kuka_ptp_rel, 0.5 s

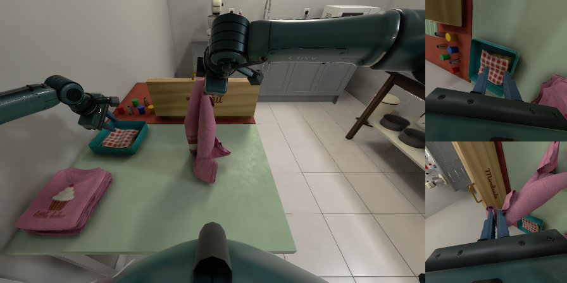R joints 111 20 -98 100 -120 69 -1, 568 6 1152, 76 16 -63, -65 8 -76, 6. L joints 91 58 -98 81 81 -57 -67, 611 376 970, 47 -3 -88, -88 6 -47, 30. Torso joints 414. Base. Head 0 43. Camera 112 0 1348, 73 0 -68, 0 -100 0

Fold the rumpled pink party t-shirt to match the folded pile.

R: PTP_REL {A1 5.52, A2 2.55, A3 5.54, A4 3.24, A5 2.10, A6 2.60, A7 -0.77}
R: GRIP(4.8)
